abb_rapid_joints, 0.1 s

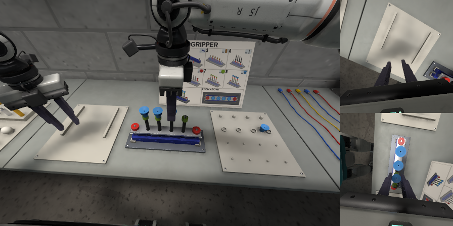R joints 109 10 -92 89 -71 92 -11, 415 15 158, -1 0 -100, 100 0 -1, 31. L joints 103 76 -94 112 96 -97 -109, 396 377 99, 0 0 -100, 57 -82 0, 38. Torso joints 334. Base. Head 3 47. Camera 150 5 444, 68 4 -74, 6 -100 0
T_ROB_R: MoveAbsJ [109.3,10.2,-92.1,89.4,-70.7,91.7,-10.6], vmax, fine, tool0;
T_ROB_R: g_MoveTo 30.5;
T_ROB_L: MoveAbsJ [102.6,75.6,-93.7,111.6,96.0,-96.8,-108.9], vmax, fine, tool0;
T_ROB_L: g_MoveTo 38.1;
Set_torso [333.9];
Set_base [0.0,0.0,0.0];
Set_head [3.4,47.3];

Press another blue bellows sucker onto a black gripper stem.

T_ROB_R: MoveAbsJ [109.7,10.3,-92.0,89.9,-70.8,91.5,-9.8], vmax, fine, tool0;
T_ROB_R: g_MoveTo 47.5;
T_ROB_L: MoveAbsJ [102.6,75.7,-93.7,111.7,96.0,-96.8,-108.8], vmax, fine, tool0;
